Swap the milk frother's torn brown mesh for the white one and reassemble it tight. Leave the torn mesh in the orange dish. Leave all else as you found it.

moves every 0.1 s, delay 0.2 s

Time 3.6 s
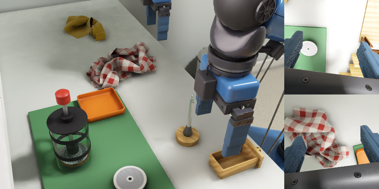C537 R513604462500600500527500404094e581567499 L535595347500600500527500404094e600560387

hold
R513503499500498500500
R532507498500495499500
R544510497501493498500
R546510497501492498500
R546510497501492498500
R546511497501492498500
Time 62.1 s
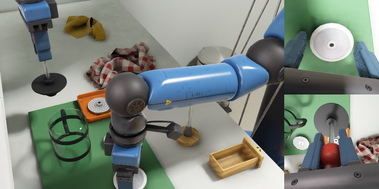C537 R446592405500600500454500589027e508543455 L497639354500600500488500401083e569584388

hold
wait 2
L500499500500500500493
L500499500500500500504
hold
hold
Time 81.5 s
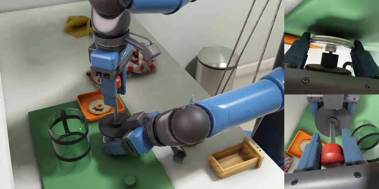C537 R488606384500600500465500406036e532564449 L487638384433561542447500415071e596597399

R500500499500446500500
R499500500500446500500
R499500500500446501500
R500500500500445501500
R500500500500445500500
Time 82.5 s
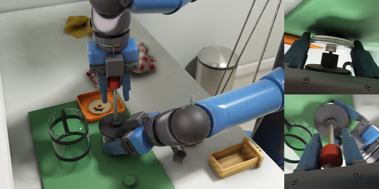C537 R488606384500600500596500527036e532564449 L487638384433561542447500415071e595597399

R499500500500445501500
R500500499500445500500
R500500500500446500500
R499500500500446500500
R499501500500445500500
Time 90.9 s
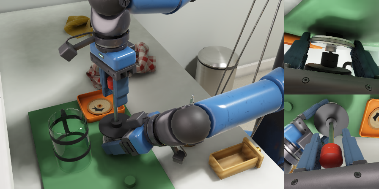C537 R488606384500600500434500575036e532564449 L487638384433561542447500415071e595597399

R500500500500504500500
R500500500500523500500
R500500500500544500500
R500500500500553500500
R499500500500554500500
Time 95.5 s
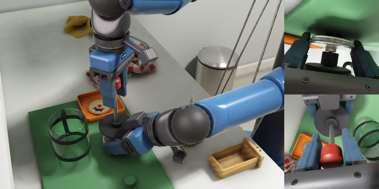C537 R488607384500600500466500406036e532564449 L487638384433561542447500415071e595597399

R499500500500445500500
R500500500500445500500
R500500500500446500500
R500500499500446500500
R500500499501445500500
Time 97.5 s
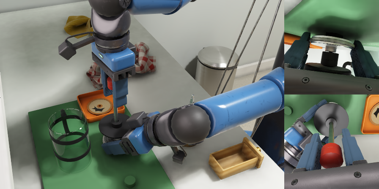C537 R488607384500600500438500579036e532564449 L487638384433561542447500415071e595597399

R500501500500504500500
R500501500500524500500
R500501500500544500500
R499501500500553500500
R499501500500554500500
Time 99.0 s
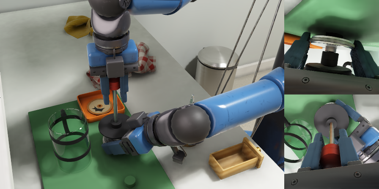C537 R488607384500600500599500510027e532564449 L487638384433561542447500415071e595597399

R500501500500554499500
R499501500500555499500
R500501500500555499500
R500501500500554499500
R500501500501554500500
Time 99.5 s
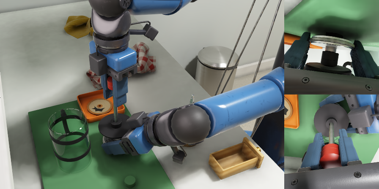C537 R488607384500600499559500419027e532564449 L487638384433561542447500415071e595597399

R500501500500555500500
R500501500500555499500
R500501500500555499500
R500501500500554499500
R500501500500554500500
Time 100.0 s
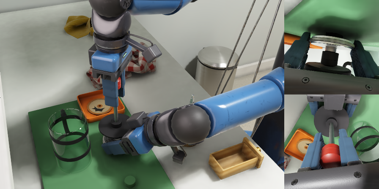C537 R488607384500600500459500409027e532564449 L487638384433561542447500415071e595597399

R500501500500555500500
R500501500500555499510
R500501500500554499509
R500501500500550500500
R500501500500532500500
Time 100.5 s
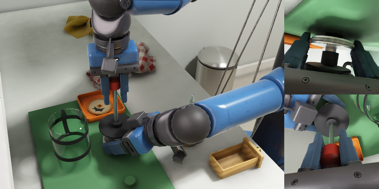C537 R488607384500600500401500490027e532564449 L487638384433561542447500415071e595597399

hold
hold
R499499500500500500500
hold
hold
hold
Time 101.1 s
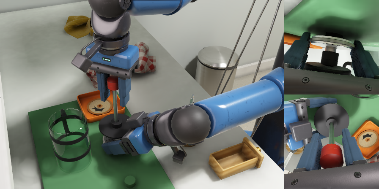C537 R488607384500600500407500538036e532564449 L487638384433561542447500415071e595597399

R500500500500477500500
R500500500500453500500
R500500500500446500500
R500500499500446500500
R500500499500445500500
R500500500500445500500
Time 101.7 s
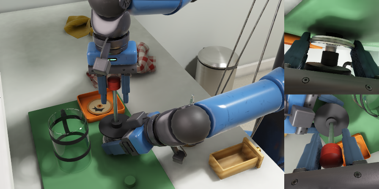C537 R488607384500600500401500483036e532564449 L487638384433561542447500415071e595597399

R500500500500446500500
R500500500500446500500
R499500500500445500500
R499500500500445500500
R500500500500446500500
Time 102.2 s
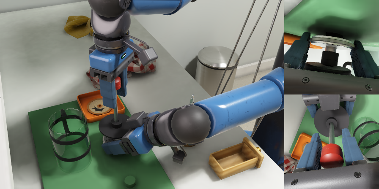C537 R488607384500600500466500406036e532564449 L487638384433561542447500415071e595597399

R500500500500446500500
R500500500500445501500
R500500500500445501500
R500500500500446500500
R499500500500446500500
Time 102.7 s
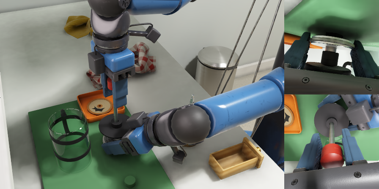C537 R488607384500600500564500423036e532564449 L487638384433561542447500415071e595597399

R499500500500445500500
R500500500501445500500
R500499500500446500500
R500500499500446500500
R500500500500446501500
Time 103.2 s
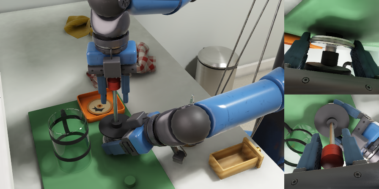C537 R488607384500600500599500517036e532564449 L487638384433561542447500415071e595597399

R500500500500445501500
R500500500500445500500
R500500499500446500500
R499500500500446500500
R500500500500445500500
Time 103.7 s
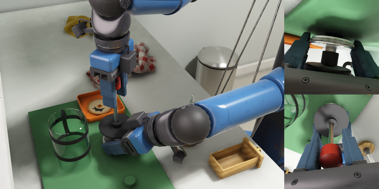C537 R488607384500600500544500590036e532564449 L487638384433561542447500415071e595597399

R500500500500446500500
R500500500500450500482
R499501500500469500500
R499501500500489500500
R500501500
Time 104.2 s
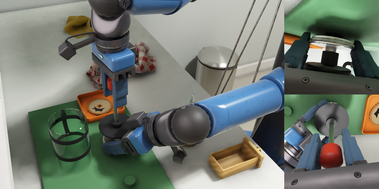C537 R488607384500600500445500584036e532564449 L487638384433561542447500415071e595597399

R500500500500504500500
R500501500500524500500
R500501500500544500500
R500501500500553500500
R500501500500554500500
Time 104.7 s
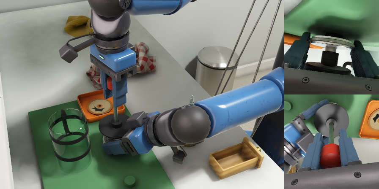C537 R488607384500600500443500582027e532564449 L487638384433561542447500415071e595597399

R500501500500554500500
R499501500500555500500
R499501500500555500500
R499501500500554500500
R499501500500554500500
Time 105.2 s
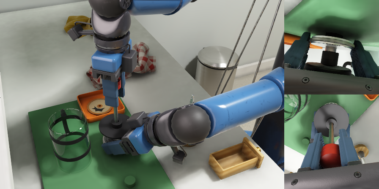C537 R488607384500600500531500595027e532564449 L487638384433561542447500415071e596597399

R500501500500554500500
R500501500501555500500
R499501500501555500500
R499501500500556500500
R500501501500556500500
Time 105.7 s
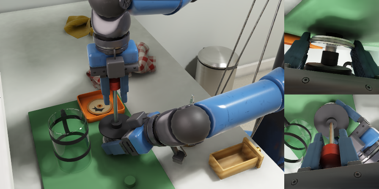C537 R488607384500600500599500512027e532564449 L487638384433561543446500416071e595597399

R500500501500557500500
R500500500500556500500
R500500499500556500500 L501502500500498499500
R500501500500556500500 L500502499
R499500500500556500500
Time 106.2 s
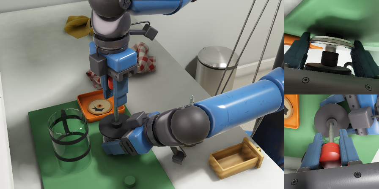C537 R488607384500600500560500420028e532564449 L487638385433561543445500416071e595597399

R500500500500556500500
R500500500500557500500
R500500500500553500500
R500500500500533500500
R500500500500512500500
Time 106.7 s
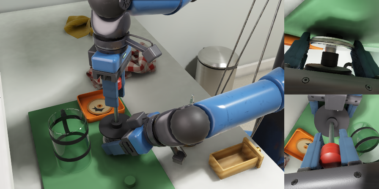C537 R488607384500600500461500408028e532564449 L487638385434561543446500416071e595597399

L500501500500499500504
hold
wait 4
R500500500500519500500
R500500500500536500500
R500500500500542500500
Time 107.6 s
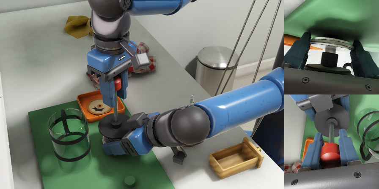C537 R488607384500600500437500423027e532564449 L487638384433561543446500416069e595597399

R500500500500543500500
R500500500500543500500
R500500500500542499500
R500500500500543499500
R500500500500540500500
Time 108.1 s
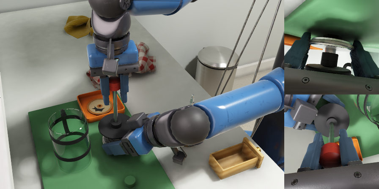C537 R488607384499600500401499485028e532564449 L487638384434561543446501416069e595597398

R500500500500525500500
hold
R500500500500503499500
hold
hold
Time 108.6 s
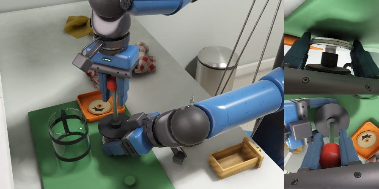C537 R488607384499600500407500536027e532564449 L487638384434561543446501416069e595597398

R500500500500501500513 L500501500499498500517
hold
hold
hold
hold
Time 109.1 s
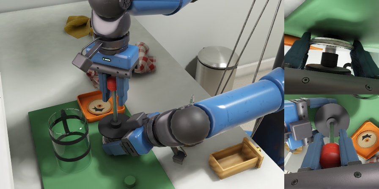C537 R488607384500600500407500536027e532564449 L487638384434561543446501416069e595597399

hold
R500500500500497500500 L501498499
R500500500500480500500 L509489495500500500500
R500500500500461500500 L516480490
R501499500500453500500 L519478487500496500500
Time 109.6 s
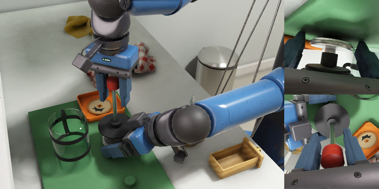C537 R488607384500600500405500531040e532564449 L488638384433562542447500415086e596597399

R501499500500451500500 L519480487500492501500
R500500501500451500500 L517484488501488501500
R500500501500451500500 L515486487501485501500
R500500500500451500500 L515486487500484501500
R500500500500451501500 L515486487500484502500
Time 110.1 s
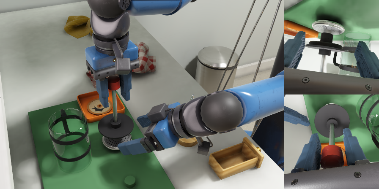C537 R488607384500600500412500453040e532564449 L497628377428561534457500410086e605599403

R500500500500451501500 L516486486500483502500
R501500500500452500500 L515487487501485501500
R500499500500452500500 L509492493500491501500
R500500500500451500500 L502498498
R500500500500451500500
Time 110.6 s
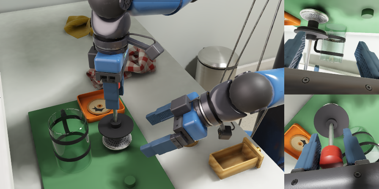C537 R488607384500600500495500400040e532564449 L506620370420559510488500401086e616600410

R500500500500454501500
R498499499497468505500
R497497497492484508500
R497496497490491510500
R498496497490492510500
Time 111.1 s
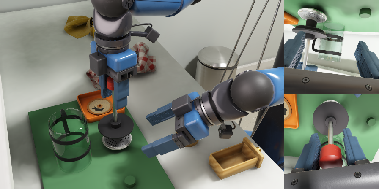C537 R487607383496600495566499424040e533566450 L506620369419559508489500401086e617600411

R497496496490492510500
R497496496489492510500
R498497496489492509500
R498496496491493509500
R498497498494495506500
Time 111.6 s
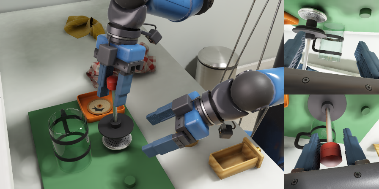C537 R486605381479594474577499436040e539577458 L506620369419559508489500401086e617600411

R500499499498498502500
hold
R500500500500500500478
hold
hold
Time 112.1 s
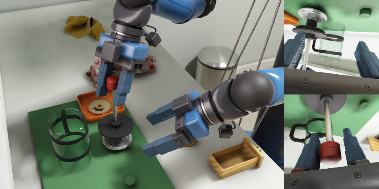C537 R485604380475591466581500441040e541580462 L506620369419559508489500401086e617600411

hold
R500497500
R500487500
R500473500
R499459500
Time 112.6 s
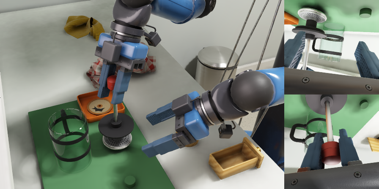C537 R485604380475591466581500441028e541581462 L506620369419559508489500401086e617600411

R498449499
R494447496
R487451492
R476464487
R468478482
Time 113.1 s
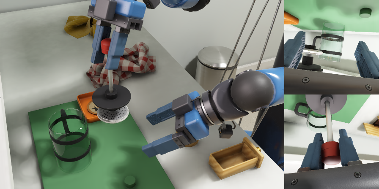C537 R483579379475590466581500441028e536573455 L506620369419559508489500401086e617600411

R464489479
R464496479
R471499483
R480500489
R491500495
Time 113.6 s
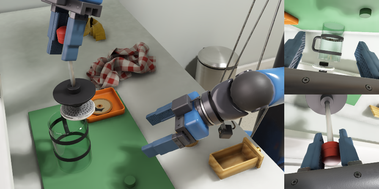C537 R465571369475591466581500441027e525554446 L506620369419559508489500401086e617600411

R498499499
hold
hold
hold
R501505499
R502509499
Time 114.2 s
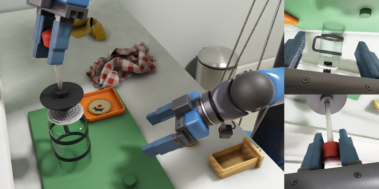C537 R461571367475590466581500441027e522549445 L506620369419559508489500401086e617600411

R502509499
R501506500
R500505500
R500504500
R501504501
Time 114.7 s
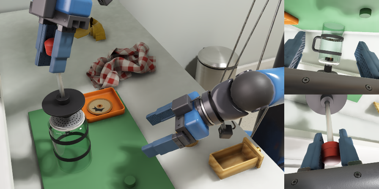C537 R462576366475590466581500441027e523551445 L506620369419559508489500401086e617600411

R501504501
R500502500
hold
R501499501
R501499501
